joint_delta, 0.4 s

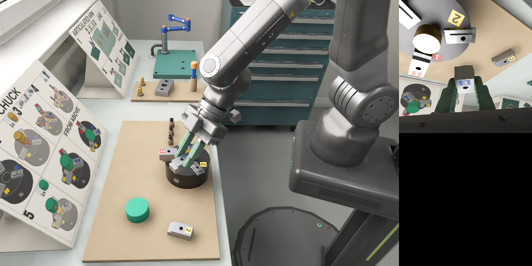R joints -29 31 108 58 18 -80, 442 236 132, 32 47 -82, -83 56 0, 26. Torso joints 471. Base. Camera 275 678 602, 22 -74 -64, -95 -31 4

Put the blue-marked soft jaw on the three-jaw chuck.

R703509472445743212490 B500500500
